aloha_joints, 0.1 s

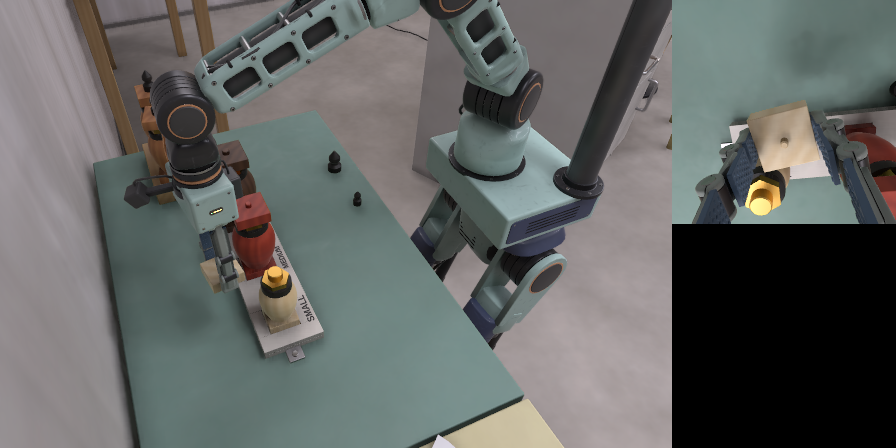R joints -25 37 -24 80 16 66 -11, 589 93 1057, 0 1 -100, 16 -99 -1, 51. Torso joints 400. Base. Camera 633 652 1673, -28 -65 -70, -92 40 0
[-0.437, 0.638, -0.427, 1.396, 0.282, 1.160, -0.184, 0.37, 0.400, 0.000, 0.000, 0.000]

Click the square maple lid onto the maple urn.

[-0.535, 0.532, -0.473, 1.486, 0.257, 1.192, -0.040, 0.30, 0.400, 0.000, 0.000, 0.000]
